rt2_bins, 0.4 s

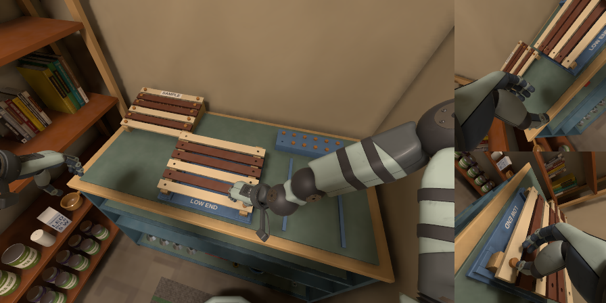R 430 -41 96, 26 -4 -97, 50 86 10, 23, tips 9 20 104, 20 55 105, 5 55 105, -8 33 54. L 396 379 258, 1 -1 -100, -94 34 -1, 45, tips 13 -11 104, 18 -68 105, 3 -68 106, -11 -68 102. Base. Head 0 49. Camera 130 0 671, 66 0 -75, 0 -100 0

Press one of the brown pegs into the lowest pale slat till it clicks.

0 129 128 125 128 128 128 227 130 130 128 128 128 128 129 129 128 128 128 128 128 128 128 128 128 128 113 128 128 128 128 128 128 128 128 128 128 128 128 128 128 128 128 128
